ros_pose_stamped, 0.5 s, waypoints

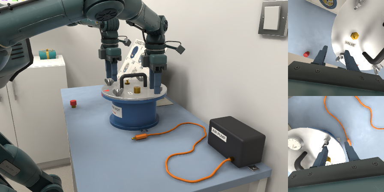R 546 -109 160, 0 0 -100, -13 -99 0, 49. L 441 95 160, 0 0 -100, 14 -99 0, 49. Base. Camera 231 -846 402, 33 89 -32, 94 -35 0
right_pose: {position: {x: 0.5464, y: -0.1086, z: 0.1599}, orientation: {x: -0.998, y: 0.064, z: -0.001, w: 0.001}}
right_gripper: {position: 0.0492}
left_pose: {position: {x: 0.4411, y: 0.0946, z: 0.1601}, orientation: {x: -0.998, y: -0.069, z: 0.000, w: 0.001}}
left_gripper: {position: 0.0494}
base: {forward: 0.0000, left: 0.0000, turn_left: 0.000}

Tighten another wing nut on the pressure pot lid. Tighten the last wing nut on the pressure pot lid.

right_pose: {position: {x: 0.5676, y: -0.0861, z: 0.1557}, orientation: {x: -0.998, y: 0.061, z: 0.001, w: 0.004}}
right_gripper: {position: 0.0499}
left_pose: {position: {x: 0.4259, y: 0.0687, z: 0.1558}, orientation: {x: -0.998, y: -0.070, z: -0.002, w: -0.001}}
left_gripper: {position: 0.0499}
base: {forward: 0.0001, left: -0.0001, turn_left: 0.000}
